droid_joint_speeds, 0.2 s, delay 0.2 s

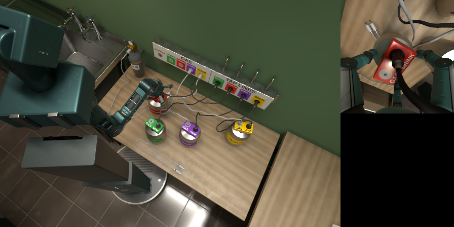R joints 47 -2 118 12 -78 162, 332 -233 207, 0 0 -100, -89 46 0, 95, tips 0 -59 152, 47 27 152, -47 27 152. Torso joints 822. Base. Camera -261 -323 1293, 41 1 -91, -3 -100 -2

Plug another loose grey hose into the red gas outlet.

[0.00, 0.00, 0.00, 0.00, 0.00, 0.00, 0.45, 0.000, 0.011, 0.000, -0.009, -0.008, 0.000, 0.007, -0.004, 0.000, 0.000, 0.000, 0.000, 0.00]
